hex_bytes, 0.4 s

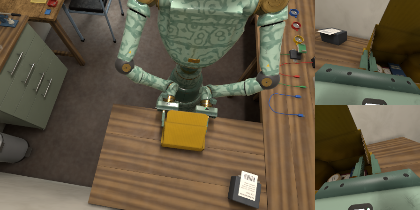R 19 937 261, -14 9 -99, -99 0 14, 20. L 215 938 233, -16 9 -98, -99 2 16, 2. Base. Camera 1893, -2 93 37, 100 3 0

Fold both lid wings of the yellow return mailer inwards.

7FA807794800800800D0F800800800800800800FFF800800800
